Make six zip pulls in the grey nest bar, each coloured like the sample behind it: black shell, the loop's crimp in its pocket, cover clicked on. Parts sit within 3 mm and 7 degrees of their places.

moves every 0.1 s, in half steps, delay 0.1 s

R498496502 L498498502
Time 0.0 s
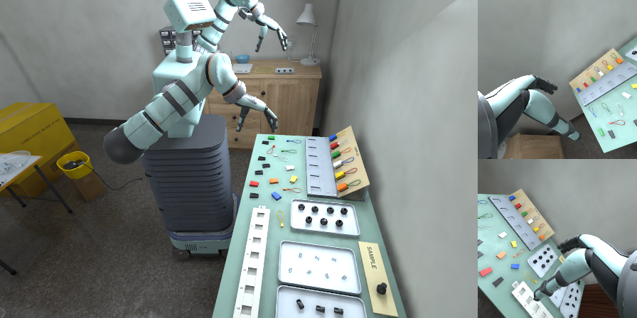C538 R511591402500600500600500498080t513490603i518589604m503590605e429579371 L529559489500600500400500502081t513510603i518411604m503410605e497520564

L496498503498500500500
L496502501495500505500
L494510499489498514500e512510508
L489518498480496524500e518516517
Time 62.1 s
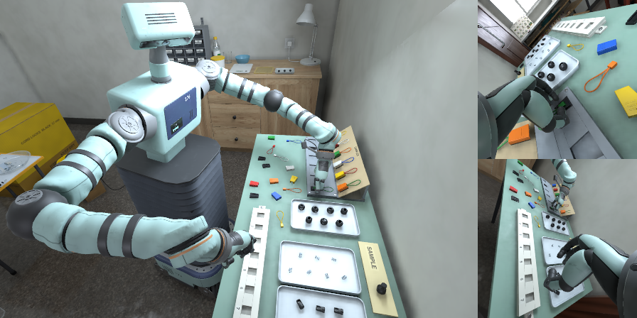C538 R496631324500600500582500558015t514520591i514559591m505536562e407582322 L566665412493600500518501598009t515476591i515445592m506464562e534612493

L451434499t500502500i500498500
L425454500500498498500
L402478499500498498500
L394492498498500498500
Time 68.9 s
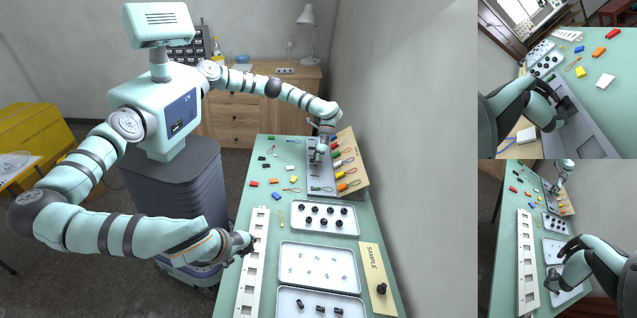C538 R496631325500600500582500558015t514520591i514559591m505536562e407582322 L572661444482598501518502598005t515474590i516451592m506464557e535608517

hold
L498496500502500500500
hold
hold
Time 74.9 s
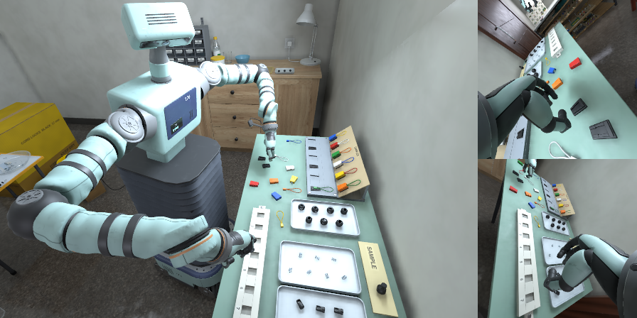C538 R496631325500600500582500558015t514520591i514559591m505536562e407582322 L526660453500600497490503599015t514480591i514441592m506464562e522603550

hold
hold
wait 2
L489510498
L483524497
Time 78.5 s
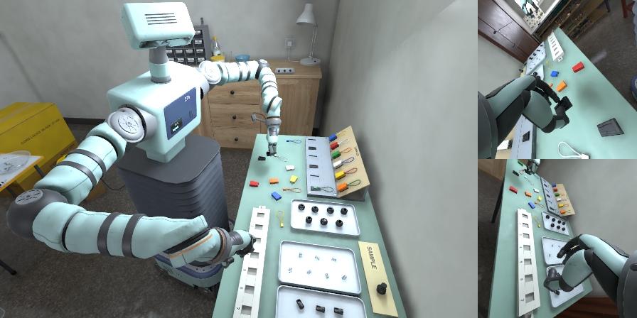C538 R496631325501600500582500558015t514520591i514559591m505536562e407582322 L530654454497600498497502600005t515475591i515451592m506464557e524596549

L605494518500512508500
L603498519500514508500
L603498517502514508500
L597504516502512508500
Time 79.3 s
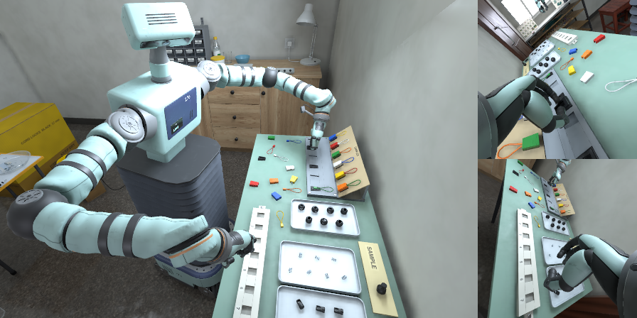C538 R496631325500600500582500558015t514520591i514559591m505536562e407582322 L573655460484599500515502599005t515475591i515451592m506464557e533602531

L500526502502504502500
L496514503
hold
hold
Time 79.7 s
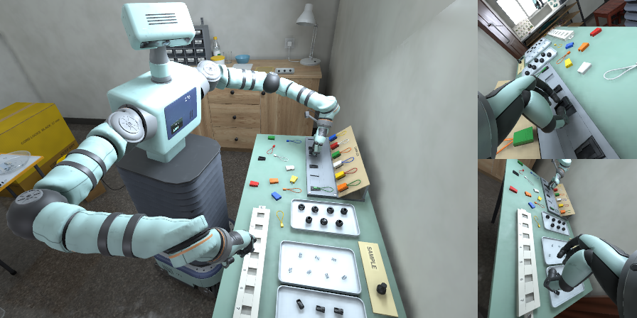C538 R496631325500600500582500558015t514520591i514559591m505536562e407582322 L575661460482598502519502598005t515475591i515451592m506464557e534606527

L498498500
hold
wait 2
L498502502
L498506500
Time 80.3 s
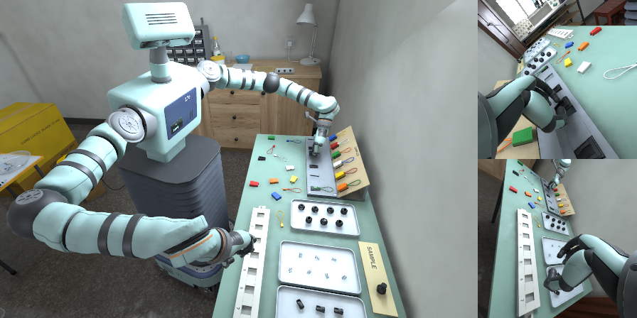C538 R496631325500600500582500558015t514520591i514559591m505536562e407582322 L575662460482598502519501598005t515475591i515451592m506464557e534606526

L498508500500500502500
L498510502
L496510501
L496510501
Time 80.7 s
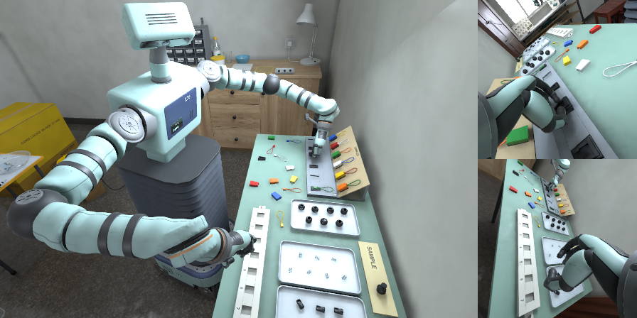C538 R496631325500600500582500558015t514520591i514559591m505536562e407582322 L575665460481598502519501598005t515475591i515451592m506464557e534607525

L498506502
L498502502
L500500500
L504498499
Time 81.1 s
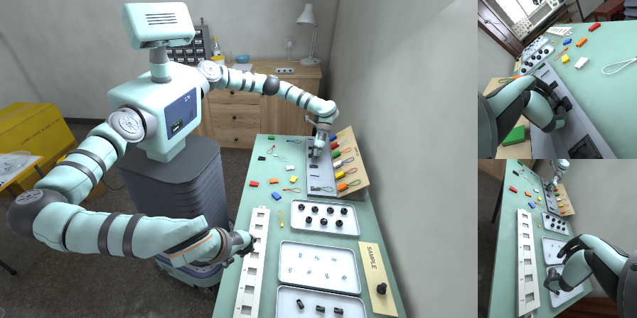C538 R496631325500600500582500558015t514520591i514559591m505536562e407582322 L575666460481598502519501598005t515475591i515451592m506464557e533608525

L504498501
L504498501500502498500
L500500502497502486500
L494502501495500476500
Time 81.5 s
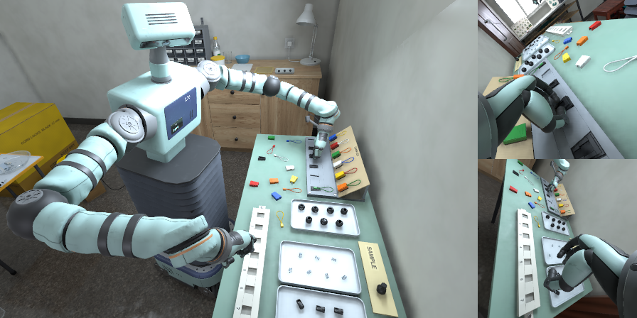C538 R496631325500600500582500558015t514520591i514559591m505536562e407582322 L576667460483599502519501598005t515475591i515451592m506464557e534609523

L494500503497500482500
L496498503
hold
hold
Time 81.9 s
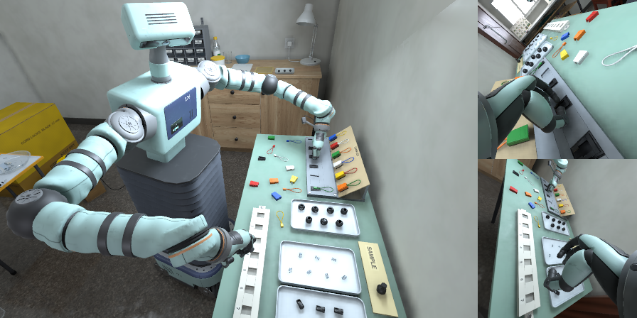C538 R496631325500600500582500558015t514520591i514559591m505536562e407582322 L576667460493600500520501598005t515475591i515451592m506464557e532609529

hold
Lt501497499i501503499m500500499
Lt500499500i500501500m500500499
Lt500501500i500499500m500500501
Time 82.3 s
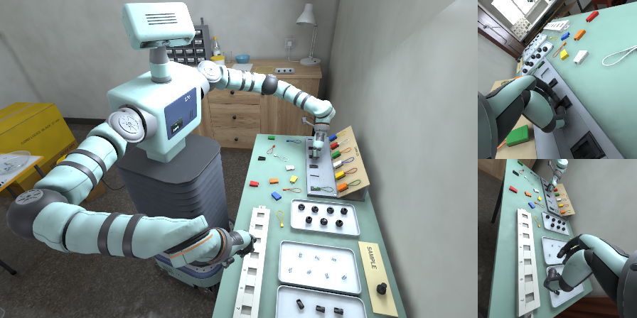C538 R496631325500600500582500558015t514520591i514559591m505536562e407582322 L576667460493600500520501598005t515475591i515451592m506464557e532609529

Lt500502500i500498500m500500501
Lt500503500i500497500
Lt499507500i499491499m500500502
Lt499505500m500500503
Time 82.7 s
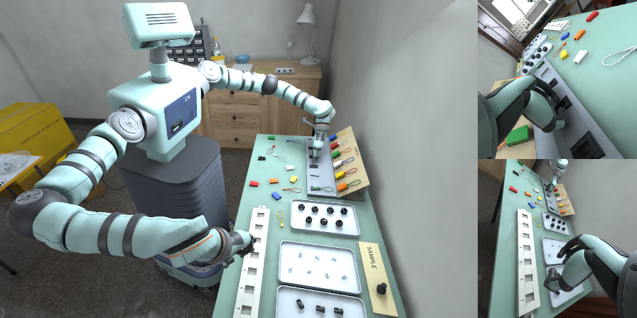C538 R496631325500600500582500558015t514520591i514559591m505536562e407582322 L576667460493600500520501598008t515477591i515449592m506464558e532609529

Lt500502500m499500504
hold
Lt500499500
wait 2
L498474500
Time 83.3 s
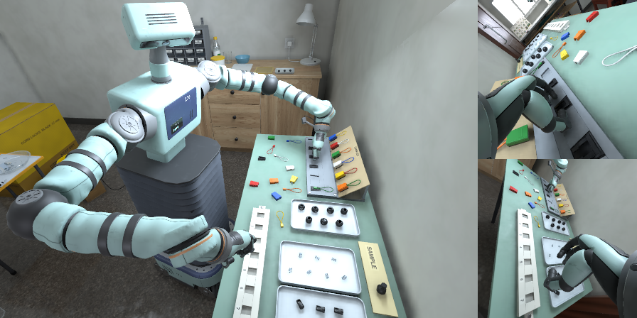C538 R496631325500600500582500558015t514520591i514559591m505536562e407582322 L576667460493600500520501598015t514480591i514441591m505464562e532609529

L494448501
L478434504498500498500
L456432506497502496500
L429452510
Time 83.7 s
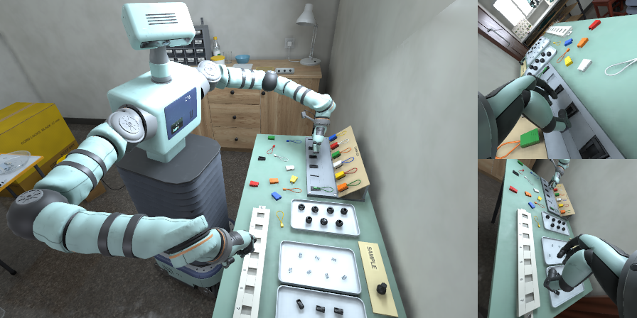C538 R496631325500600500582500558015t514520591i514559591m505536562e407582322 L574659460494600500520501598015t514480591i514441591m505464562e532604533

L405478512500502498500e475472560
L394490512498504498500e472474556
L392496513
L394500512498502500500
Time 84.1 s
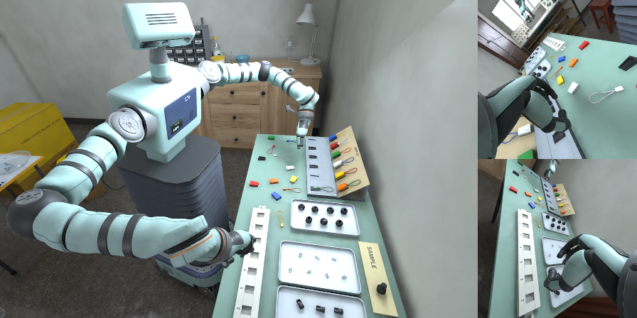C538 R496631325500600500582500558015t514520591i514559591m505536562e407582322 L555652462497600499521502598015t514480591i514441591m505464562e526597546

L394502512500504498500
L398504512500504498500
L409508512498502500500
L431518509498502500500
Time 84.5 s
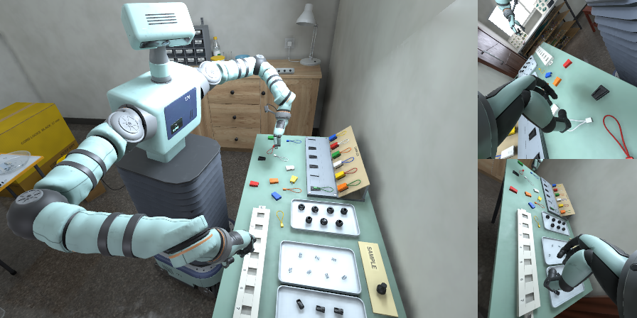C538 R496631325500600500582500558015t514520591i514559591m505536562e407582322 L533653464499600499523502597015t514480591i514441591m505464562e520593555

L454530505
L476530503498502500500
L491524504
L498514502
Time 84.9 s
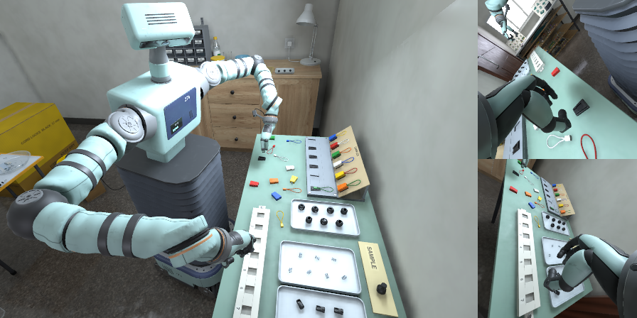C538 R496631325500600500582500558015t514520591i514559591m505536562e407582322 L522658466499600497524503597015t514480591i514441591m505464562e517595558

hold
hold
hold
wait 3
L490510500
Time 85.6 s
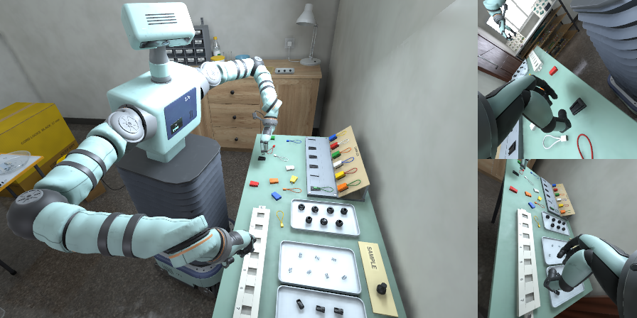C538 R496631325500600500582500558015t514520591i514559591m505536562e407582322 L522660466499600497525503597015t514480591i514441591m505464562e517596557

L482522501
L484528501
L488528500
L494524501
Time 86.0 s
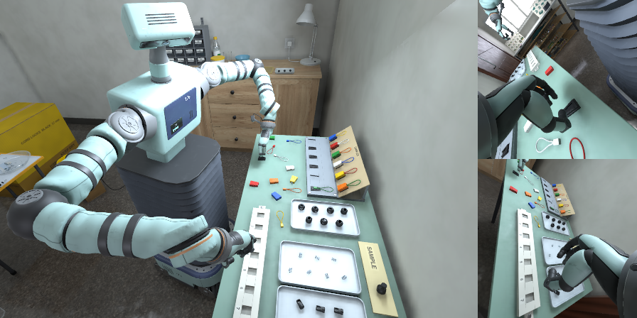C538 R496631325500600500582500558015t514520591i514559591m505536562e407582322 L520665466499600497525503597015t514480591i514441591m505464562e517599557

L498520502
L498512502
L498506500
L498502500
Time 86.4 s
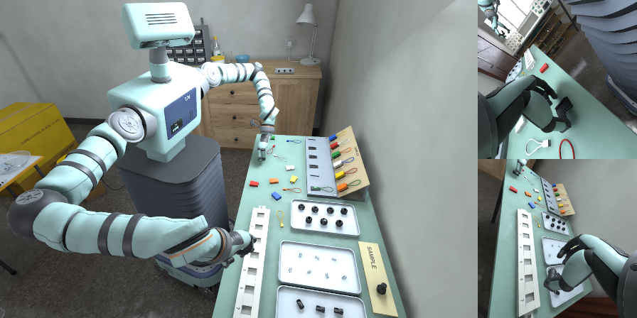C538 R496631325500600500582500558015t514520591i514559591m505536562e407582322 L519670466499600497525503597015t514480591i514441591m505464562e516602557

hold
hold
Lt500497500i500502501
Lt500495500i500504501
Li500505500
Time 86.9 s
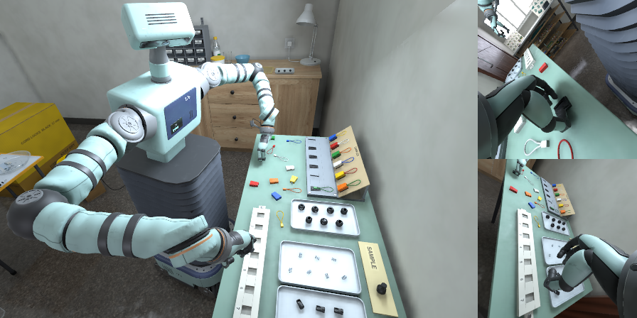C538 R496631325500600500582500558015t514520591i514559591m505536562e407582322 L519670466499600497525503597013t514479591i514442592m505464562e516603557

Li501505500
Li501506500
Lt501498500i501505500
Li500506500
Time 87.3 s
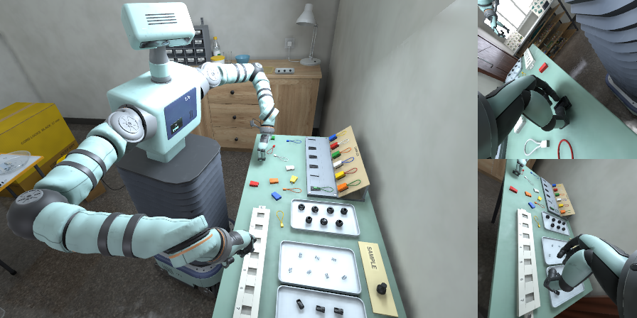C538 R496631325500600500582500558015t514520591i514559591m505536562e407582322 L519670466499600497525503597006t514475591i515448592m505464562e516603557

Lt500499500i500504500
Lt500500498i500502498
Lt500499498m500500498
Lt501496498i501503498m500500497
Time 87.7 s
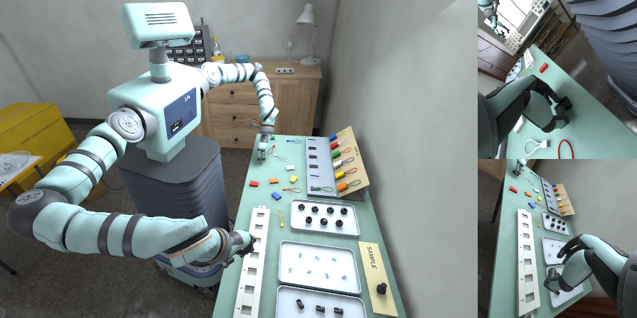C538 R496631325500600500582500558015t514520591i514559591m505536562e407582322 L519670466499600497525503597005t514475590i515451592m505464562e516603557

Lt500496499
Lm500500497
Lt500497499
hold
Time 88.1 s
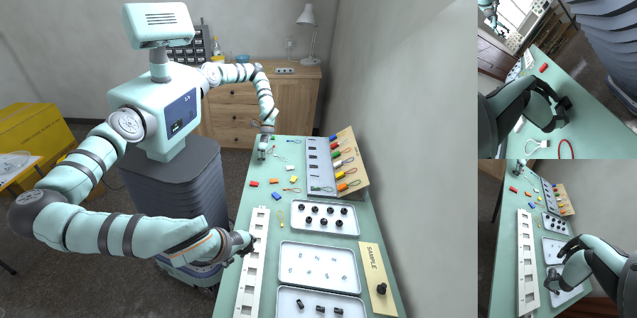C538 R496631325500600500582500558015t514520591i514559591m505536562e407582322 L519670466499600497525503597005t515475590i516451592m505464558e516603557

L500494502
L500472502
L500446502
L509426506502500502500
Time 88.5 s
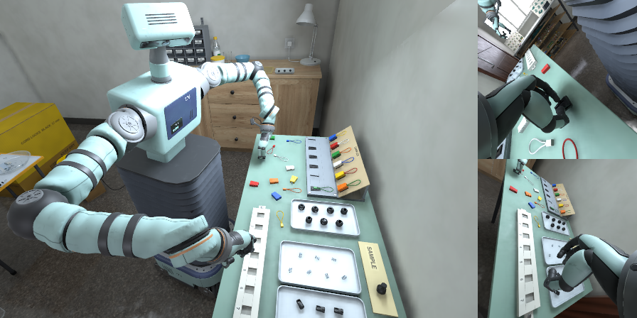C538 R496631325500600500582500558015t514520591i514559591m505536562e407582322 L520666466499600497525503597005t515475590i516451592m505464557e517601557

L527420513503498504500
L560442527501498506500
L587472540502498508500
L599490546502498508500
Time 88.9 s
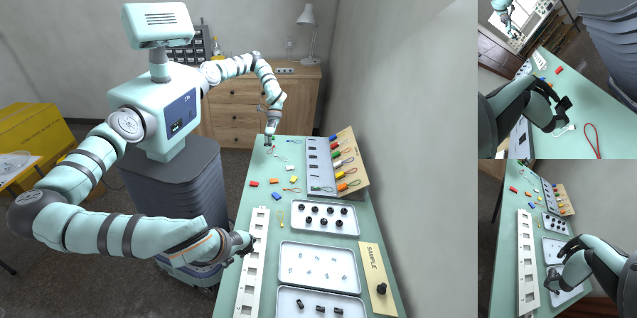C538 R496631325501600500582500558015t514520591i514559591m505536562e407582322 L529653470496600499523502597005t515475590i516451592m505464557e516590559

L601496546502498508500
L601498546502498508500
L601498546503498506500
L600500544503498506500
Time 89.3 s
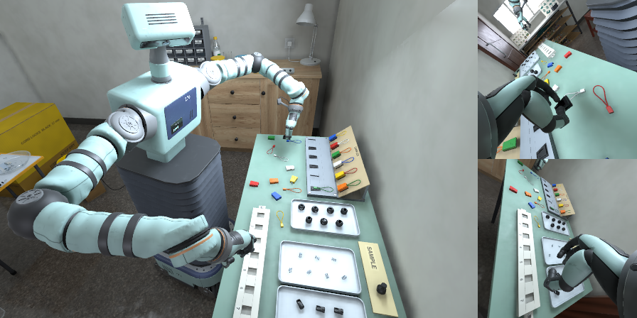C538 R496631325500600500582500558015t514520591i514559591m505536562e407582322 L552652480490599499522503598005t515475590i516451592m505464557e518591557

L598502544503496506500
L596506545503496506500
L589510540503498506500
L565524530503498504500
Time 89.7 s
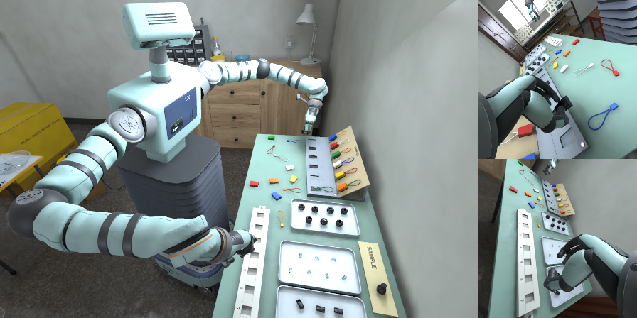C538 R496631325500600500582500558015t514520591i514559591m505536562e407582322 L573653489484599500520504598005t515475590i516451592m505464557e524597549

L538536519505498503500
L516536509e511534463
L502530502e504530477
L496518501502500500500e502518487
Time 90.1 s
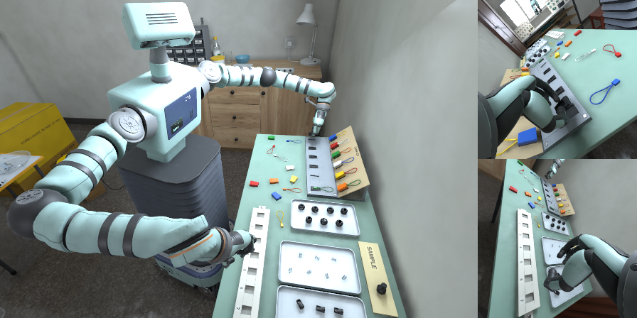C538 R496631325500600500582500558015t514520591i514559591m505536562e407582322 L581660493482598501519503598005t515475590i516451592m505464557e529603539

hold
hold
hold
hold
hold
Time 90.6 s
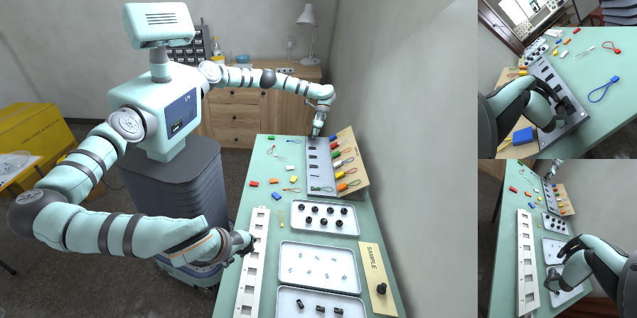C538 R496631325500600500582500558015t514520591i514559591m505536562e407582322 L581662493482598501519502598005t515475590i516451592m505464557e529605538

hold
L498502500502502502500
L498506500503504504500
L498508500503504506500e509516472
L498510498505504505500e506518470
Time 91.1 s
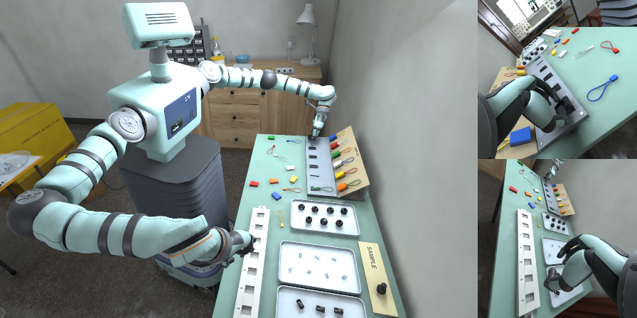C538 R496631325500600500582500558015t514520591i514559591m505536562e407582322 L581663493480598503521501598005t515475590i516451592m505464557e530605536

L498512500
L498510500
L496506501
L496502501
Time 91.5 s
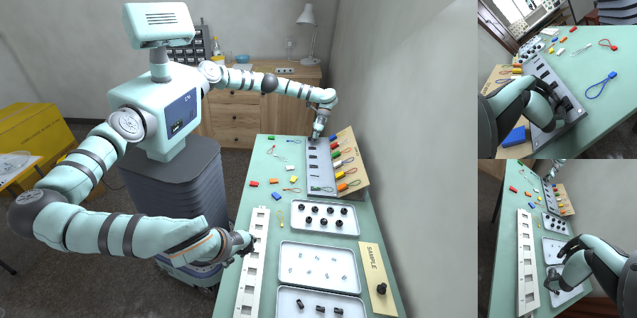C538 R496631325500600500582500558015t514520591i514559591m505536562e407582322 L581666493478597505522500598005t515475590i516451592m505464557e531608532

L500500500
L504498499
L504496499
L502496502500500498500
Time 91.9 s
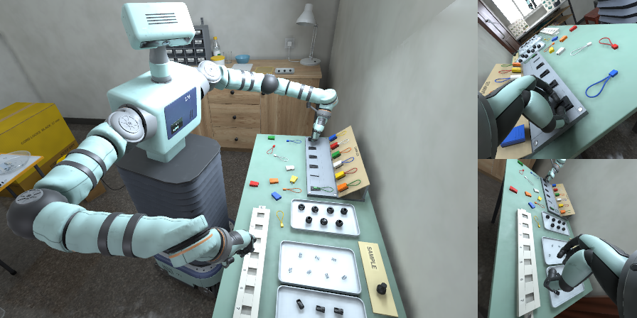C538 R496631325500600500582500558015t514520591i514559591m505536562e407582322 L582666493478597505522500598005t515475590i516451592m505464557e531609531

L498500502497500486500
L494502501495500476500
L494500501497500482500
Lt500498499i500503499
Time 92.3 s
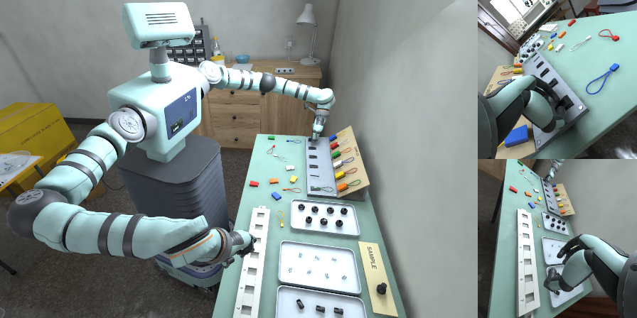C538 R496631325500600500582500558015t514520591i514559591m505536562e407582322 L582667492489599504522499598005t515475590i516451592m505464557e529609536

hold
hold
Lt500497499
Lt500498499
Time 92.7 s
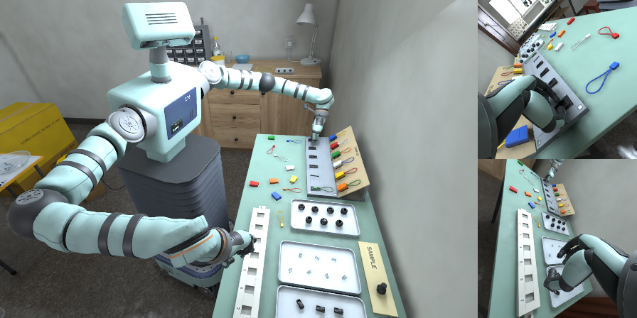C538 R496631325500600500582500558015t514520591i514559591m505536562e407582322 L582667492490599503522499598005t515475590i515451592m505464557e528609538

Lt500499500i500501500
Lt500501500i500499500
Lt500502500i500498500
Lt500503500i500497500
